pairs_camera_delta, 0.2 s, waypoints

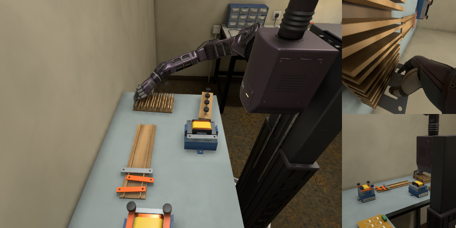R -176 -99 1035, -81 38 44, -10 66 -75, 24, tips 13 14 104, 13 65 105, 6 36 62, -8 34 55, -18 33 50. Base. Camera 662, 1 -75 -66

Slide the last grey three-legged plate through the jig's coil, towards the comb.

position x=+0 y=-1 z=+0 grip=-17 thumb thumb_x=+1 thumb_y=+14 thumb_z=-2 index index_x=+1 index_y=-14 index_z=-2 middle middle_x=+0 middle_y=+0 middle_z=-3 ring ring_x=+0 ring_y=+0 ring_z=-2 little little_x=+1 little_y=+0 little_z=-1 | base forward=+0 left=+0 turn_left=+0.0
